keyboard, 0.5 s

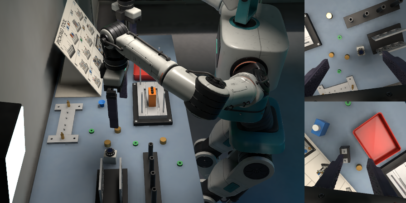R -95 836 1362, 0 100 -1, 74 -1 -67, 56. L -91 751 834, 0 100 0, -14 0 -99, 128. Base. Camera 981, 1 65 76, 100 -2 0

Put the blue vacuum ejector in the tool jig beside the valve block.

R> a40 f28 w103 e16
